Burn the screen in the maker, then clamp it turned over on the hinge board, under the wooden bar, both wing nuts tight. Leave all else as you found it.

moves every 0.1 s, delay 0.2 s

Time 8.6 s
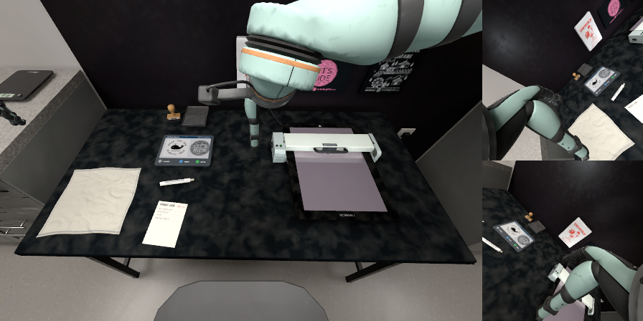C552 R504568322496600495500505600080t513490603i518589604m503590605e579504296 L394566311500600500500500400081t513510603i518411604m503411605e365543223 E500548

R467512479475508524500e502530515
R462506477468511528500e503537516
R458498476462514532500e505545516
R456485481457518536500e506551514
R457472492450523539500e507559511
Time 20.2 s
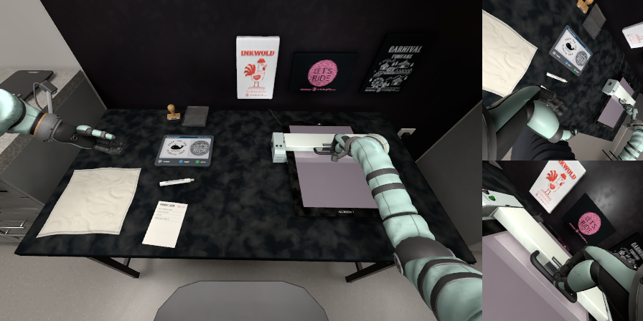C552 R585648376500598518501482598000t512534604i517541605m503544606e588608272 L421596338599509492507402480030t512482604i518439605m504439605e371559263 E500548

L505503502491496496500e505511506
hold
hold
hold
hold
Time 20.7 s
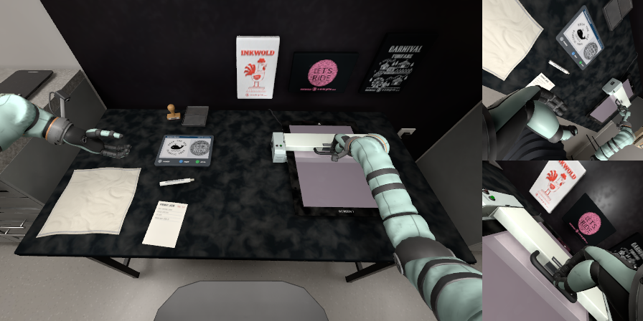C552 R585648376500598518501482598000t512534604i517541605m503544606e588608272 L423599340600499500499400500030t512482604i518439605m504439605e374565265 E500548

hold
L502497498
hold
hold
hold
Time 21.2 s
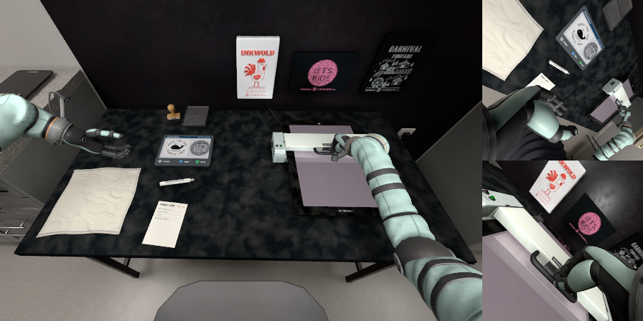C552 R585648376500598518501482598000t512534604i517541605m503544606e588608272 L423599340600499500499400500030t512482604i518439605m504439605e373564265 E500548

E506498
E524494
E552487
E584480
E613474
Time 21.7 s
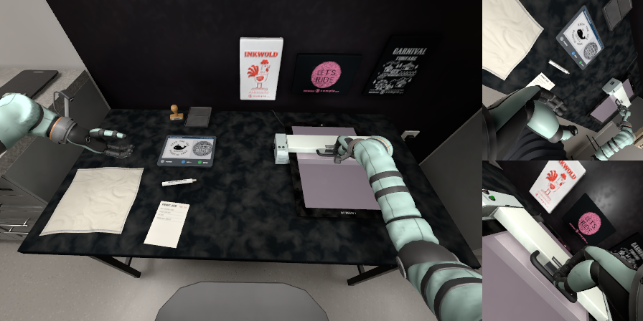C552 R590648373500598518504482598000t512534604i517541605m503544606e589609269 L427599342600499497499400500030t512482604i518439605m504439605e375564269 E502548

E635469
E650465
E656464
Rt501506498i500496499 E654464
Rt501505498 E642467
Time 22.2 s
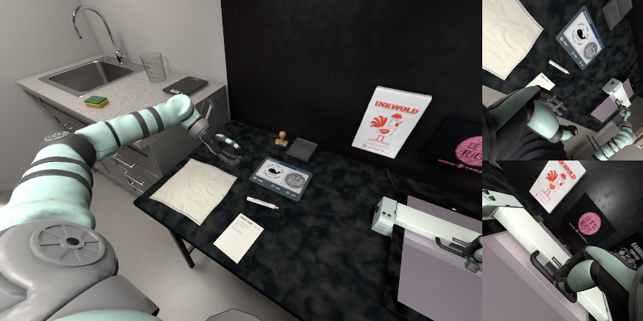C543 R656652294511598514560482578000t512534604i517541605m503544606e596612209 L504602362581499441499400501030t512482604i518439605m504439605e420568331 E537539

E622472
E595478
Ri500497499 E563485
hold
hold
